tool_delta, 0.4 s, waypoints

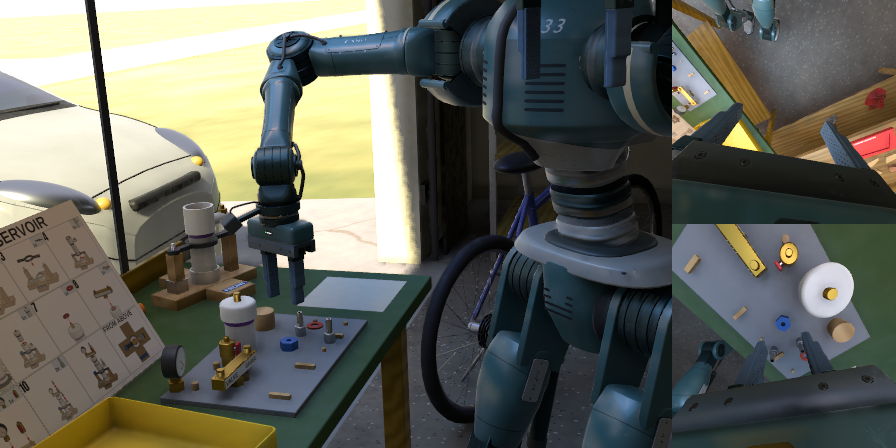R -110 473 1321, 0 100 -1, -71 1 70, 48. L 233 97 890, 0 100 0, 48 0 -88, 110. Base. Camera 579, -2 26 96, 100 6 0

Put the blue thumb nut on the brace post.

R501499549500501495500 L500500500 B500500500
